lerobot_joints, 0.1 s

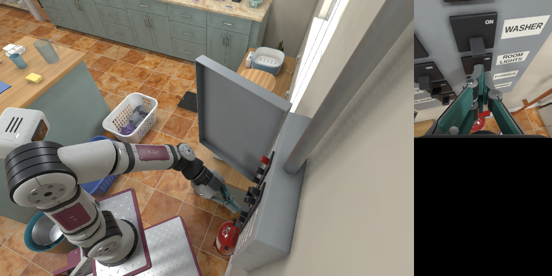R joints -15 2 -3 131 -76 53 122, 568 -101 1305, 46 -69 -55, -83 -55 0, 0. Torso joints 563. Camera 402 -271 2028, 22 53 -82, 93 -38 0
{"j1.pos": -15.1, "j2.pos": 1.9, "j3.pos": -3.2, "j4.pos": 131.4, "j5.pos": -76.0, "j6.pos": 52.8, "j7.pos": 122.3, "grip.pos": 0, "t1.pos": 563.0}

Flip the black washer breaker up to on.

{"j1.pos": -14.1, "j2.pos": 2.7, "j3.pos": -4.1, "j4.pos": 130.4, "j5.pos": -77.0, "j6.pos": 51.4, "j7.pos": 121.6, "grip.pos": 0, "t1.pos": 563.0}
